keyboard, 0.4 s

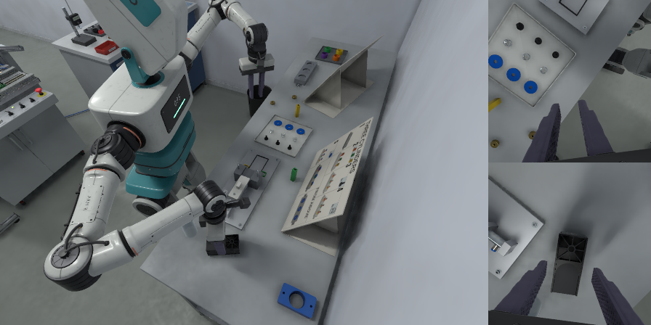R -104 788 329, 0 100 0, 6 0 -100, 71. L 24 667 920, -2 100 5, -97 -1 -26, 29. Base. Camera 872, -3 77 63, 100 4 0

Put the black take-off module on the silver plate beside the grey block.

R> f2 e1 L> d10 r7 w20 k1 q39 l1
